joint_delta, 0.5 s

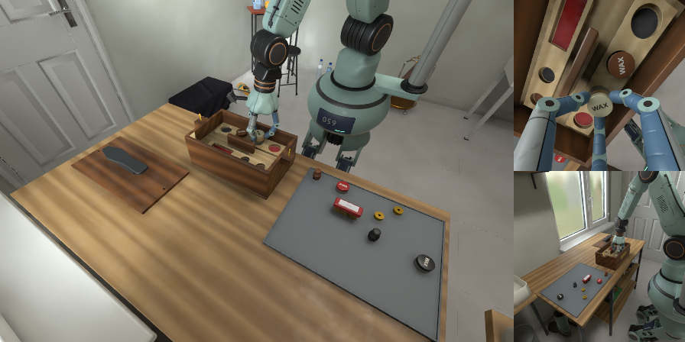R joints 22 21 123 6 23 153, 377 -163 109, 9 -5 -99, -100 -1 -9, 33, tips 0 -23 146, 21 13 146, -21 13 146. Torso joints 268. Base. Camera 888 145 561, -59 -36 -72, -53 85 1

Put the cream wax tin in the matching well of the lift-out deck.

R498507499497493504485t500508497i488493494m512494495 B500500500
